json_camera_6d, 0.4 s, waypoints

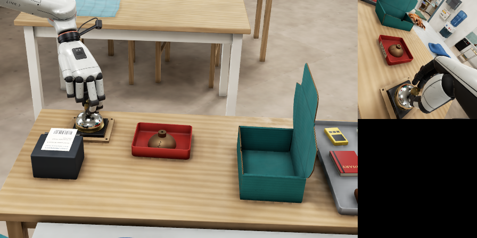R -272 -44 1622, -5 87 50, 53 45 -72, 31, tips 22 40 177, 33 92 178, 9 93 178, -14 57 94, -31 56 84. Base. Camera 887, 3 -86 -51
{"arm": {"position": [-0.272, -0.044, 1.622], "rotation": [0.849, -0.223, 0.479, 0.526, 0.446, -0.724], "gripper": 0.031, "thumb": [0.022, 0.040, 0.177], "index": [0.033, 0.092, 0.178], "middle": [0.009, 0.093, 0.178], "ring": [-0.014, 0.057, 0.094], "little": [-0.031, 0.056, 0.084]}, "base": [0.000, 0.000, 0.000]}

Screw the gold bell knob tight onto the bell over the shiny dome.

{"arm": {"position": [-0.274, -0.044, 1.622], "rotation": [0.248, -0.477, 0.843, 0.968, 0.162, -0.193], "gripper": 0.031, "thumb": [0.022, 0.040, 0.177], "index": [0.033, 0.092, 0.178], "middle": [0.009, 0.092, 0.178], "ring": [-0.014, 0.058, 0.093], "little": [-0.030, 0.055, 0.085]}, "base": [0.000, 0.000, 0.000]}
